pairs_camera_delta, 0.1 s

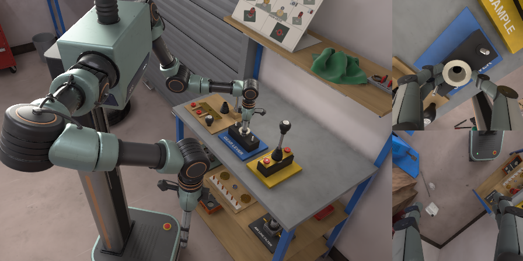R -16 234 886, -2 74 68, 20 -66 72, 126, tips 0 -75 146, 12 74 147, -12 74 147. L 231 -4 1576, -1 73 68, -20 66 -72, 47, tips 0 32 145, 12 -32 147, -12 -31 147. Base. Camera 1152, 2 -74 -68

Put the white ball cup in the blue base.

R: position x=+0 y=+0 z=+0 rotation rx=-0.1 ry=+0.0 rz=+0.0 | L: position x=+0 y=+6 z=+5 rotation rx=-0.3 ry=+0.2 rz=-0.2 grip=-15 thumb thumb_x=+0 thumb_y=-5 thumb_z=-1 index index_x=+0 index_y=+5 index_z=-1 middle middle_x=+0 middle_y=+5 middle_z=-1 | base forward=+0 left=+0 turn_left=+0.0
